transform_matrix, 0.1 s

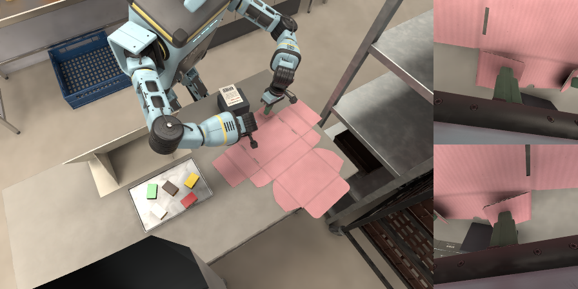R 425 -125 37, -29 32 -90, -26 -93 -25, 0. L 472 30 34, -6 -24 -97, -26 -93 25, 0. Base. Camera 708 -659 1010, -29 37 -88, 81 58 -2
right matrix: 0.922 -0.260 -0.288 0.425 -0.162 -0.932 0.324 -0.125 -0.353 -0.252 -0.901 0.037; gripper: 0.000
left matrix: 0.965 -0.257 -0.062 0.472 -0.264 -0.935 -0.239 0.030 0.003 0.247 -0.969 0.034; gripper: 0.000
base: 0.000 0.000 0.000

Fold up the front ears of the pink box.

right matrix: 0.923 -0.264 -0.281 0.427 -0.165 -0.929 0.330 -0.120 -0.348 -0.258 -0.901 0.021
left matrix: 0.965 -0.256 -0.063 0.470 -0.264 -0.932 -0.247 0.025 0.005 0.255 -0.967 0.018
